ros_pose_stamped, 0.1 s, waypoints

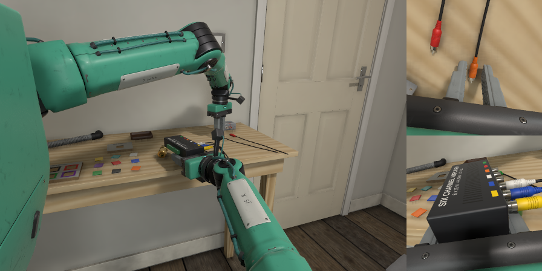R 420 446 47, -25 97 -7, 97 25 -1, 60. L 637 691 29, 0 0 -100, -87 -50 0, 21. Camera 246 -203 324, 32 90 -31, 94 -33 0
right_pose: {position: {x: 0.4195, y: 0.4456, z: 0.0467}, orientation: {x: -0.451, y: -0.576, z: -0.414, w: 0.542}}
right_gripper: {position: 0.0598}
left_pose: {position: {x: 0.6369, y: 0.6911, z: 0.0288}, orientation: {x: 0.865, y: -0.501, z: 0.000, w: 0.001}}
left_gripper: {position: 0.0206}

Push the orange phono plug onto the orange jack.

right_pose: {position: {x: 0.4196, y: 0.4456, z: 0.0473}, orientation: {x: -0.450, y: -0.575, z: -0.415, w: 0.543}}
right_gripper: {position: 0.0498}
left_pose: {position: {x: 0.6368, y: 0.6919, z: 0.0110}, orientation: {x: 0.864, y: -0.503, z: -0.003, w: 0.006}}
